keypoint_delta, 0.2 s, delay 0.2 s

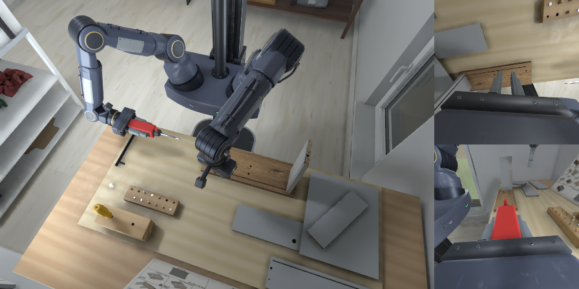R -299 852 574, 94 19 -29, -29 -2 -96, 42. L -4 764 343, 7 99 9, -84 0 54, 18. Base. Camera 988, -1 86 51, 100 2 0

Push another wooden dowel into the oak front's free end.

R500500500497499491503499510 L472514497508500505493501488 B500500500
